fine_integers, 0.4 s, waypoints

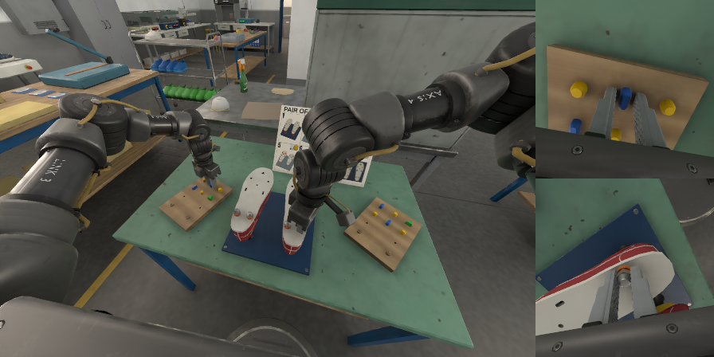R 390 -39 169, 0 0 -100, -90 44 0, 15. L 616 339 31, 0 0 -100, -44 -90 0, 21. Base. Camera 130 13 594, 70 12 -71, 16 -99 0
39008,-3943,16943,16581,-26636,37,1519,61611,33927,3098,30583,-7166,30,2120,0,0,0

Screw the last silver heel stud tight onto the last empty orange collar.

39023,-3837,16932,12960,-28567,29,3019,61629,33953,3078,30579,-7165,28,2120,4,2,0
